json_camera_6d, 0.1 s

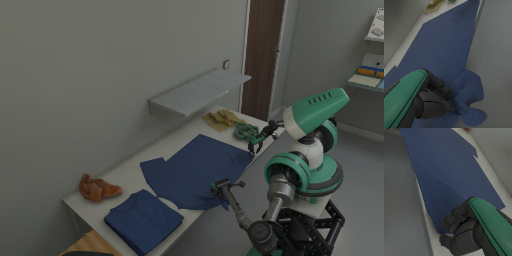R 430 163 1855, 3 84 54, -99 8 -8, 10, tips 15 34 124, 21 57 127, 4 59 125, -12 60 123, -28 61 109. L 159 381 1497, 3 85 53, 9 53 -85, 0, tips 15 -43 125, 22 -58 126, 5 -56 126, -12 -49 122, -27 -83 110. Base. Camera 1170, -2 -85 -53
{"right": {"position": [0.430, 0.163, 1.855], "rotation": [0.108, 0.531, -0.841, -0.994, 0.082, -0.075], "gripper": 0.010, "thumb": [0.015, 0.034, 0.124], "index": [0.021, 0.057, 0.127], "middle": [0.004, 0.059, 0.125], "ring": [-0.012, 0.060, 0.123], "little": [-0.028, 0.061, 0.109]}, "left": {"position": [0.159, 0.381, 1.497], "rotation": [0.995, -0.072, 0.065, 0.093, 0.526, -0.846], "gripper": 0.000, "thumb": [0.015, -0.043, 0.125], "index": [0.022, -0.058, 0.126], "middle": [0.005, -0.056, 0.126], "ring": [-0.012, -0.049, 0.122], "little": [-0.027, -0.083, 0.110]}, "base": [0.000, 0.000, 0.000]}

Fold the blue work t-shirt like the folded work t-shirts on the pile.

{"right": {"position": [0.425, 0.162, 1.851], "rotation": [0.164, 0.526, -0.835, -0.986, 0.112, -0.123], "gripper": 0.040, "thumb": [0.015, 0.016, 0.124], "index": [0.021, 0.076, 0.126], "middle": [0.004, 0.076, 0.125], "ring": [-0.012, 0.078, 0.122], "little": [-0.028, 0.076, 0.110]}, "left": {"position": [0.159, 0.381, 1.497], "rotation": [0.995, -0.072, 0.064, 0.093, 0.525, -0.846], "gripper": 0.000, "thumb": [0.021, -0.088, 0.097], "index": [0.020, -0.032, 0.114], "middle": [0.005, -0.040, 0.118], "ring": [-0.012, -0.049, 0.122], "little": [-0.027, -0.083, 0.110]}, "base": [0.000, 0.000, 0.000]}
